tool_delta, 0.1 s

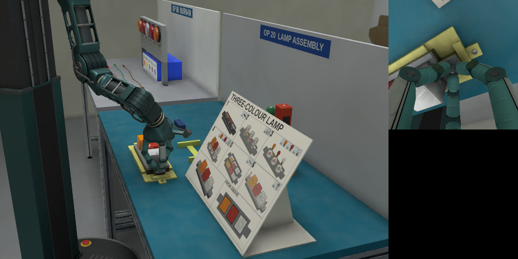R -109 564 1194, -2 100 6, -66 3 -75, 10, tips 0 -13 152, 11 7 151, -12 7 152. Base. Camera 608, 0 35 94, 100 -1 0

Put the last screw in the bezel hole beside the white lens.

R500500494500500500515t500491500i512507501m492505500 B500500500
